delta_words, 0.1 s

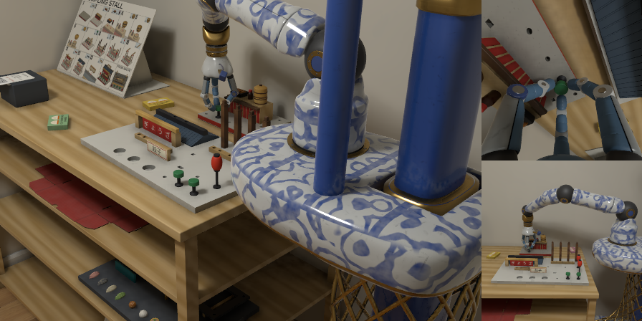R -58 590 1615, 2 100 1, -95 2 30, 24, tips 0 -21 147, 17 9 146, -18 10 146. Base. Camera 647, 1 43 90, 100 -1 0

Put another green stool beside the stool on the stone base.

R up 24 near 4 open 9t500496500i504503501m497503500
